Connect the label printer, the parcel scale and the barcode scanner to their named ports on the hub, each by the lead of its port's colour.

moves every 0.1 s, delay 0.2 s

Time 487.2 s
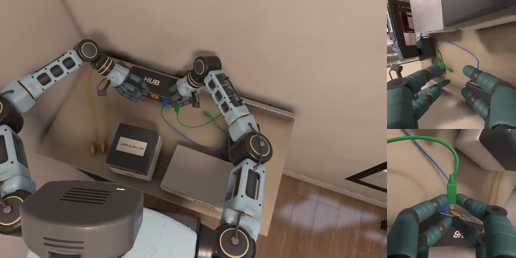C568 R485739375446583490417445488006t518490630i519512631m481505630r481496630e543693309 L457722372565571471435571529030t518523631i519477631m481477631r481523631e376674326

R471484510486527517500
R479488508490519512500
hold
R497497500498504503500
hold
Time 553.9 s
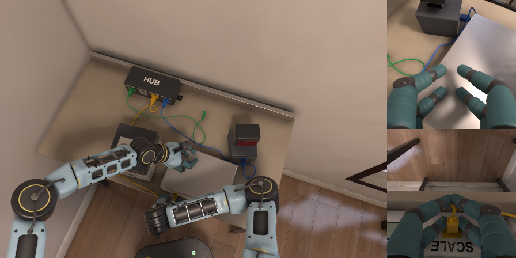C568 R485768284513594532405502532000t518496630i519505630m481514630r481489630e553708282 L501749322564576513519501402014t519515631i519485631m481485631r481514631e411675274

R500500499
L500512499m500494502r500513504
hold
R500500500 L500511498m500493503
Lr500513504
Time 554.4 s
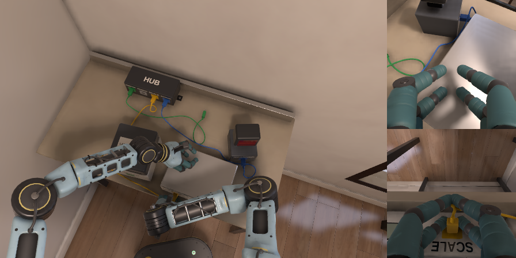C568 R485768284513594532405502532000t518496630i519505630m481514630r481489630e552709282 L501749322563576512519500402014t519515631i519485631m481486631r481515631e411674274

Lm500492503
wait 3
R499500499 Lm500491502
hold
hold
R500500500 Lm500491503
Lr500514504
Lm500491503
hold
Lm500490503
hold
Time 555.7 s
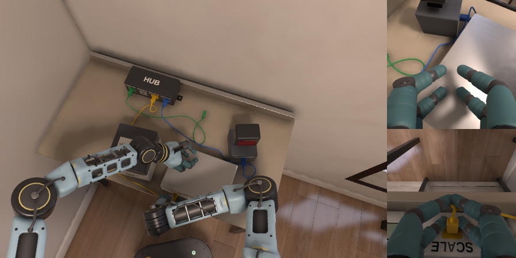C568 R485768284513594532405502532000t518496630i519505630m481514630r481489630e552709282 L501749322563576513519500402014t519515631i519485631m481486631r481515631e411674274

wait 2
Lr500515504
Rt501528479i500460462m500457466r500541466
Rt501510492i500479485m500474486r500523486
Rt500489500i500507499m500499499r500498499 Lm500489503
Rt500483501i500517501m500507501r500490501
Rm500508501r500489501
Rm500508500r500490501
Rm500503500r500496500
Ri500502500r500500501 Lr500516504
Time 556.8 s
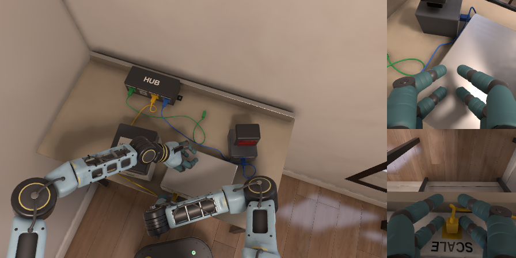C568 R485768284513594532405502532024t519480631i519519631m481522631r481478631e552709282 L501749322563576513519500402014t519515631i519485631m481486631r481514631e411674274

R500497501m500499500r500501500 L500503498
R500491500r500501500 L500491498t500501500i500498500m500487503r500517504
R500481499 L490478501500493500500t500505500i500494500m500482502r500522503
R500470498 L474465505500482500500m500488500r500518501
R500471497500500500500 L468466504500478500500t500504500m500501498r500497498e481448493
R499480498 L476478501m500508498r500489497e481476494
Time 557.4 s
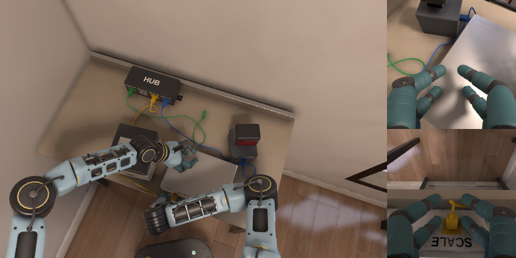C568 R485764284513594532405502532027t519479631i519521631m481522631r481478631e552708283 L500745323563577514523500403019t519518631i519482631m481473633r481531634e408667274

R499492499 Lr500487497e481511497
Lm500506499e478537498
Re498500500 L499500501r500496499e479549497
Le483555495
Le487557492
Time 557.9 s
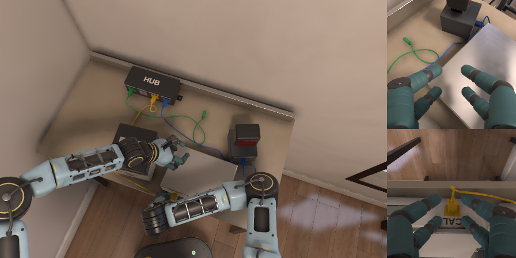C568 R485758284513594532405502532027t519479631i519521631m481522631r481478631e552706284 L493738324559577524538499408025t519520631i519480631m481478631r481522631e400668272

Le491559488
R502497499t500498500i500502500m500501500r500499500 L496498499501498500500t500506500i500494500m500494500r500505500e494555486
R508482501e508485506 L481489501501488500500t500508500i500492500m500493500r500507500e484535485
R517467503501499501500e517467513 L464478500500476500500
R524459510503499503500e528456512 L450472494500467500500t500503500
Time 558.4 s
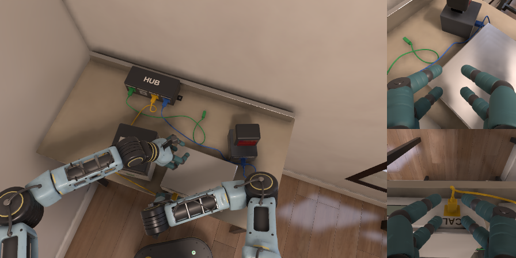C568 R485757284513594532405502532028t519478631i519522631m481522631r481478631e553705284 L492737324559577525539500408030t519523631i519477631m481477631r481523631e395690267

R529460517504499504500e539457504 L444473486500463500500t500505500i500495500m500494500r500505500
R533466527505498505500 L443479477500462500500t500508500i500492500m500491500r500509500
R535472535506498506500 L445486471500462500500r500508500
R535478541507497507500 L450496463500465500500
R533480544507498507500 L455506456500469500500t500505500i500494500m500495500r500505500
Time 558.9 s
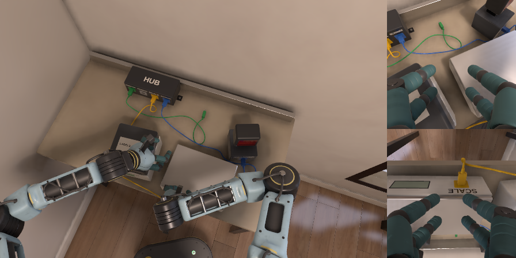C568 R496742291507593536405495530030t519477631i519523631m481523631r481477631e569689285 L471728320541577549577500436049t519533631i519468631m481468631r481532631e378688258

R527483548507497507500 L462518452500473500500t500508500i500492500m500492500r500508500
R521486551508497507500 L468530452501478500500
R514490555508497507500 L476543458504485499500i500495500e488536463
R510493557508497508500 L482552465507492498500e490546452
R507494558508497508500 L488557472509497498500e494549445
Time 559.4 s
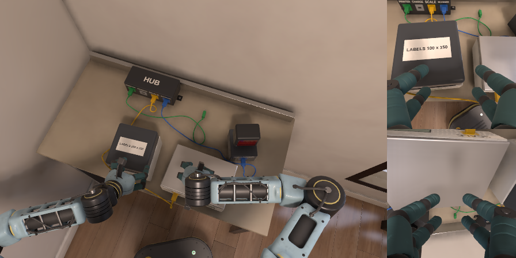C568 R507735311495589545405483525030t519477631i519523631m481523631r481477631e585682274 L453733303519576563596500472067t519542631i519459631m481459631r481541631e369695245

R506495555508497508500 L491557480509499498500e499544445
R504496539 L495553489509500498500e504537452
R502498521504499503500 L497547497507501499500e508531462
L499533500505501499500e508521476
hold
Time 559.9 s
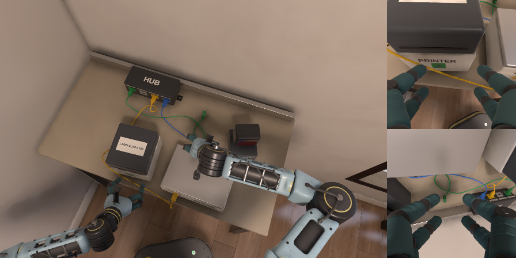C568 R509733333485584553406471519030t519477631i519523631m481523631r481477631e587681272 L449757295518567573597499477070t519543631i519457631m481457631r481543631e369713225

L500506500
hold
hold
hold
hold
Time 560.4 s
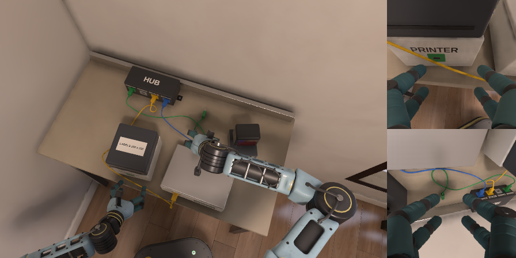C568 R509733334484583553406470519030t519477631i519523631m481523631r481477631e587681273 L448761295519565574597499476070t519543631i519457631m481457631r481543631e370715222

hold
R500499498
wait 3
L499488503
L498477507501499500500
L498471510
L499473512501499500500
L499482514
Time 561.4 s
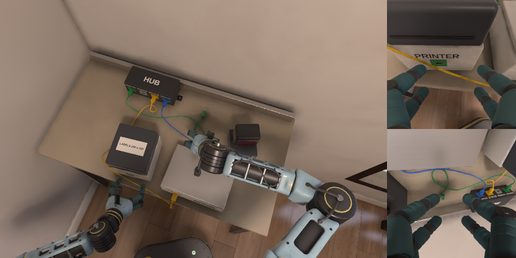C568 R509733333484583553406470519030t519477631i519523631m481523631r481477631e587681272 L448756297518564574597500476070t519543631i519457631m481457631r481543631e369714223

L499490515
L498496517
L499499517
L499499520e504498513
L499499523e505497515
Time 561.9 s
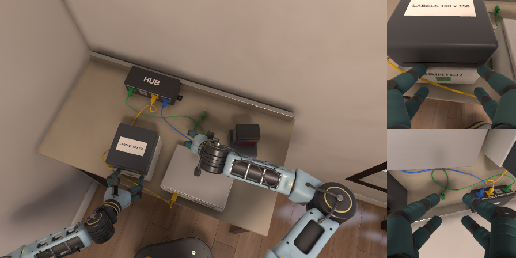C568 R509733333484583553406470519030t519477631i519523631m481523631r481477631e587681272 L447751304518564574597500477070t518544631i519457631m481457631r481543631e370713227

L499499530
L499501532t501498500i500498501
L500502534t501497500
L500501533t502496500i500498501
L499503536i500498501
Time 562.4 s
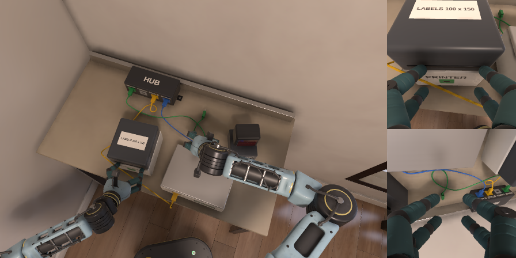C568 R509732332484583554406470519030t519477631i519523631m481523631r481477631e587681273 L447750311518564575597500477072t518546630i519458630m481457631r481543631e372713231

L500503537t502495501
L499503534t501496501i500499501
L500501532t501496501
L499503533499499501500t501495501e510497519
L499504537e511496520
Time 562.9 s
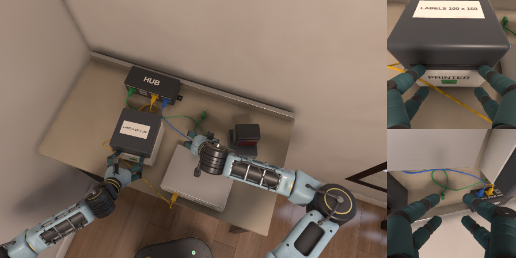C568 R509732332484583554406470519030t519477631i519523631m481523631r481477631e587681273 L446750321519563575597500476072t518545631i519457631m481457631r481543631e375713236

L499502533i500500501
L498503531
L499505531
L500503527i500500501
L500501518
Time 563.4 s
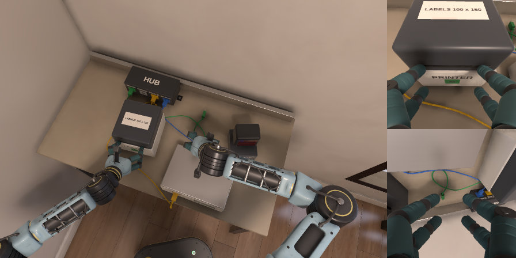C568 R509732332484583554406470519030t519477631i519523631m481523631r481477631e587681272 L446751332518564575597500476070t518542631i519456631m481457631r481543631e378712242

L500502513
hold
Li500501500
Lt502498501
hold
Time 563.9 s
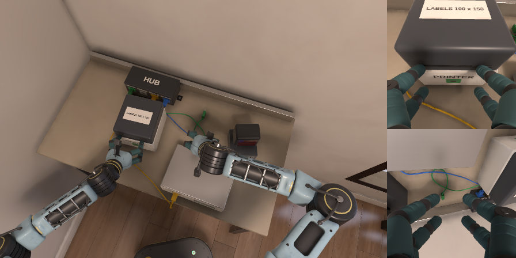C568 R509732333484583554406470519030t519477631i519523631m481523631r481477631e587681273 L446751335518564575597500476070t518542631i519456632m481457631r481543631e379711243

Li500502500
hold
L500495501500499501500t500490500i500509500m500509500r500491500
L498482489500501502500t500489500i500511500m500512500r500488500
L497471480502505506500i500511500m500512500r500488500e483486495
L497470476503514513500t500488500i500512500m500512500r500488500
L499472479505521520500t500494500i500512500m500507500r500490500
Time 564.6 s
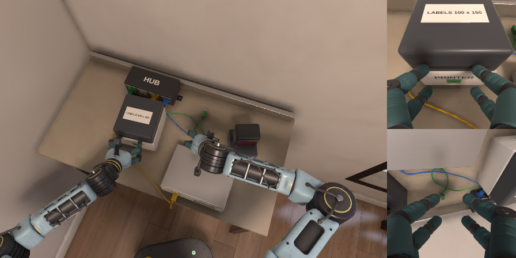C568 R509733334484583553406470519030t519477631i519523631m481523631r481477631e587681272 L445747333518564575597502474052t519533632i519465631m481467631r481533631e377710242

L500474485506526524500t500494500i500506500m500505500r500495500
L502475488506527525500t500496500i500506500m500505500r500496500
L503475489506528525500t500490497i500511497m500512497r500489497
L503474489506528526500t500498500i500503500m500503500r500498500
L503473488506528526500t500501500e490470507
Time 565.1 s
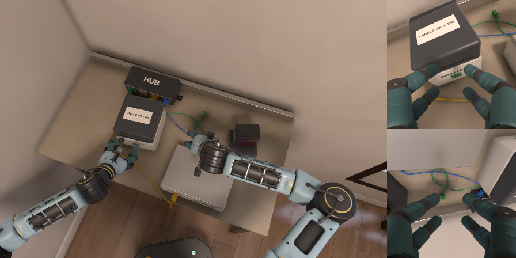C568 R509733333484583553406470519030t519477631i519523631m481523631r481477631e587681272 L446736326523565573577534446029t519522631i519477631m481477631r481523631e370700243

L502472488506528526500i500497501e492469508
L503472488506528525500i500498500
L502476490505525522500
L502484493503516515500m500499500
L501492496501508507500
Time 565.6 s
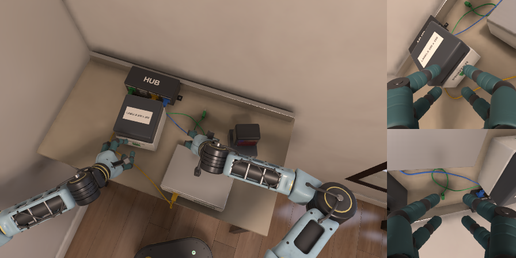C568 R509733333484583553406470519030t519477631i519523631m481523631r481477631e587681272 L447724321527568568530561427030t519523631i519477631m481478631r481523631e366688246

hold
hold
hold
hold
B505502500
B516505501
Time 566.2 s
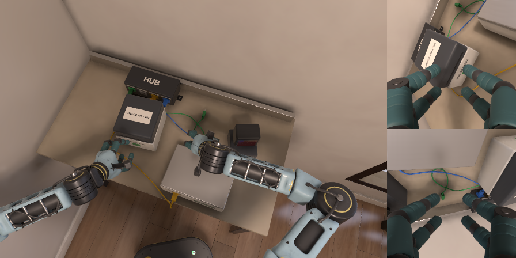C568 R509733333484583553406470519030t519477631i519523631m481523631r481477631e587681272 L447723321527569567524562426030t519523631i519477631m481477631r481523631e366686246

B530510502
B540514502
B546516502
B546515502
B540513502
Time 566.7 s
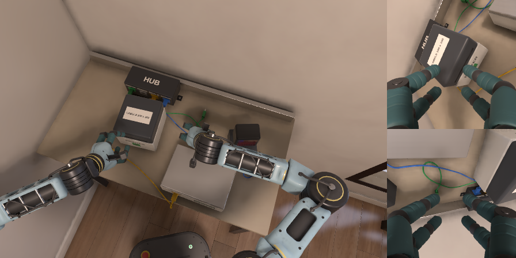C568 R502733345484583553406470518030t519477631i519523631m481523631r481477631e579681287 L440723332526569567525563426030t519523631i519477631m481477631r481523631e358686259

B530510502
B517506501
hold
hold
hold
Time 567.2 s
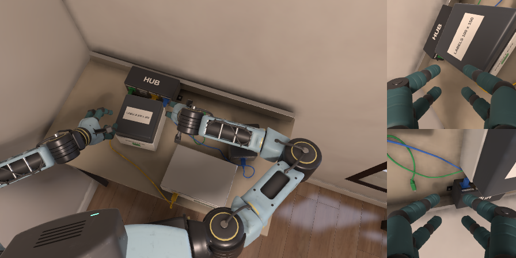C568 R492733361484583553406471518030t519477631i519523631m481523631r481477631e572681300 L431723348526569567525562426030t519523631i519477631m481477631r481523631e351686271

hold
hold
hold
hold
hold
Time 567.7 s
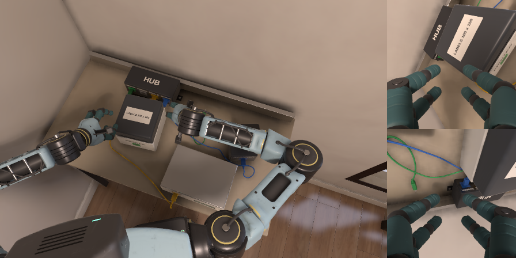C568 R493733360484583553406470518030t519477631i519523631m481523631r481477631e572681300 L431723347526569567525562426030t519523631i519477631m481477631r481523631e351686271

R496510496495497508500t500504500i500495500m500495500r500505500 L504497499503511502500
R491521494490493516500 L507496500505523503500
R487530492486490523500t500504500i500495500m500495500r500505500 L509495502506532505500
R486532491484489526500t500504500i500495500m500495500r500505500 L511494502507535505500
R486532491484489527500t500504500 L511494502507535505500
